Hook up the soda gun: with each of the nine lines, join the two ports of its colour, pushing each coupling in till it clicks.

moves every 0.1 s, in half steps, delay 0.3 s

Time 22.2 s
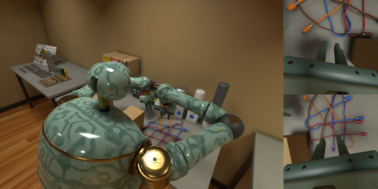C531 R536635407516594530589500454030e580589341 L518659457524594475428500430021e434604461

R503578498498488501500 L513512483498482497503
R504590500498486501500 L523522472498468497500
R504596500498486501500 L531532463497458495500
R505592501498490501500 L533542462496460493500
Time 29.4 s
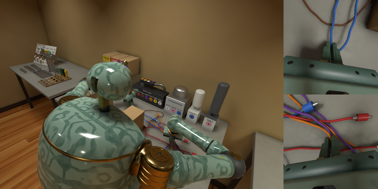C531 R550679402510595530595500468006e584622325 L486674483533591476441500419005e405613462

L452502545500504500500
L452502545500504500500
L452500545503504501500
L452500545503504501500
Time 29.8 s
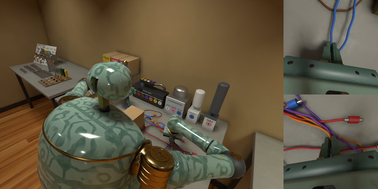C531 R550679402510595530595500468006e584622325 L477674492533591475439500421005e403613462

L452500545e508494502
L456500540501504502500
L464498530
R502500496 L477500520
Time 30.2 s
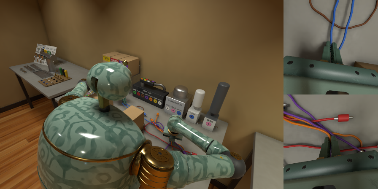C531 R550679403510595530595500468006e584622325 L467675502533591474437500422005e402614462

hold
L498498501
hold
hold
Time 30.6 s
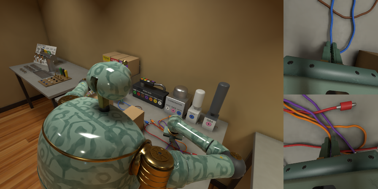C531 R551679402510595530595500468006e584622325 L461675508532591474436500423005e404614462

hold
hold
R499500491
R499502482
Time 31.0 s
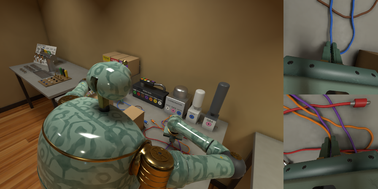C531 R551679402510595530595500468005e584622325 L461675508531591474436500423005e405614462

R500504468
R501504458
R500504453
R499506454
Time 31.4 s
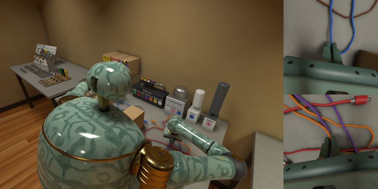C531 R551679400510595530595500468005e585622323 L461675508531591474436500423005e405614462

R499504463497500499500
R500502477498500501524
R500502488500500500500
hold
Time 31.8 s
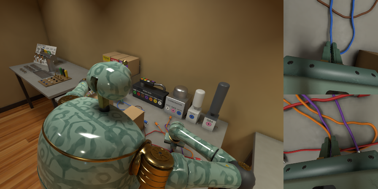C531 R551681390510595530595500468005e586622315 L461675508532591474436500423005e405614462

hold
R500498500
hold
hold
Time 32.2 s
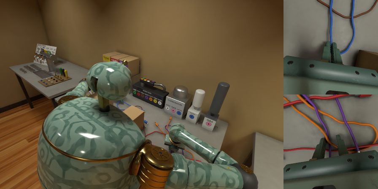C531 R551681388510595530595500468029e586622312 L461675508531591474436500423005e405614462

R498490497500500500503
R499478494500500500508
R497460490
R496446486500500500505
R498436485
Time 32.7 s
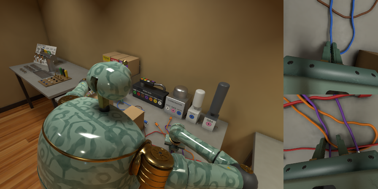C531 R551680388510595530595500468032e586621312 L461675508531591474436500423005e405614462

R504430484498500501500
R518428483
R533424481497500502493
R546424480494498501500 L494496501503500505500
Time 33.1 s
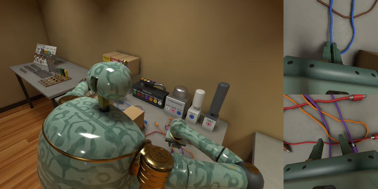C531 R550669385510595530595500468042e587615310 L461675508531591474436500423005e405614462

R554422482494498501495 L486492504509500511500
R554426482 L475486505515500517500
R548432483497500502500 L471484506518500522500
R537450488 L474484506517500520500
